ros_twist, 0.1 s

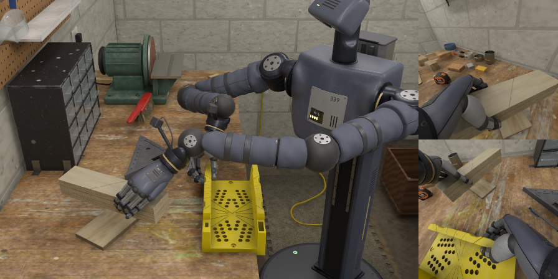R 499 -177 75, 28 66 -69, 67 -65 -35, 18, tips 15 29 124, 21 60 125, 4 66 125, -12 68 121, -28 68 109. L 745 -213 118, 20 -52 -83, -97 -22 -10, 65, tips 15 -2 125, 20 -83 125, 4 -81 125, -12 -79 122, -27 -100 105. Camera 1267 602 842, -61 -61 -50, -71 71 0

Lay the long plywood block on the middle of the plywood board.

right_twist: {linear: {x: 0.000, y: -0.001, z: 0.000}, angular: {x: 0.00, y: 0.00, z: 0.00}}
right_gripper: {position: 0.004}
right_thumb: {thumb_x: 0.000, thumb_y: 0.000, thumb_z: 0.000}
right_index: {index_x: 0.000, index_y: 0.000, index_z: 0.000}
right_middle: {middle_x: 0.000, middle_y: 0.000, middle_z: 0.000}
right_ring: {ring_x: 0.000, ring_y: 0.000, ring_z: 0.000}
right_little: {little_x: 0.000, little_y: 0.000, little_z: 0.000}
left_twist: {linear: {x: 0.051, y: 0.079, z: -0.138}, angular: {x: -0.02, y: -0.05, z: 0.21}}
left_gripper: {position: 0.050}
left_thumb: {thumb_x: 0.000, thumb_y: 0.000, thumb_z: 0.000}
left_index: {index_x: 0.000, index_y: 0.000, index_z: 0.000}
left_middle: {middle_x: 0.000, middle_y: 0.000, middle_z: 0.000}
left_ring: {ring_x: 0.000, ring_y: 0.000, ring_z: 0.000}
left_little: {little_x: 0.000, little_y: 0.000, little_z: 0.000}
